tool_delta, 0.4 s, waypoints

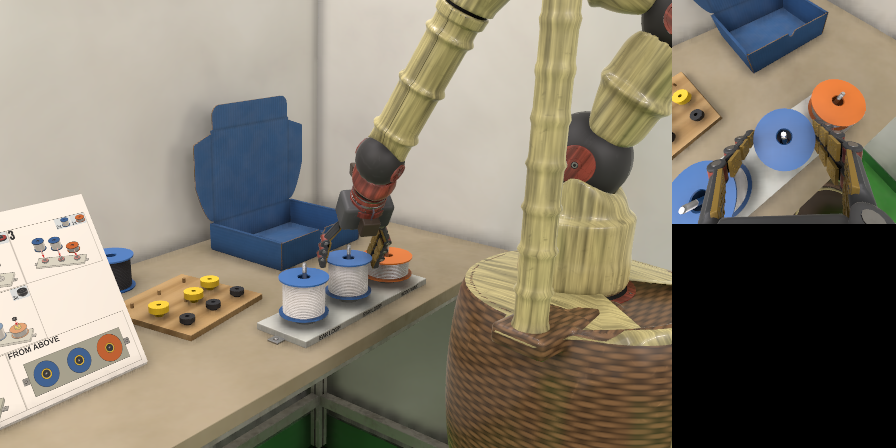R 31 494 1347, -16 82 55, 96 0 29, 90. Base. Camera 596, 0 30 95, 100 -1 0

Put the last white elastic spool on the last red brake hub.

R499500501500501500518 B500500500
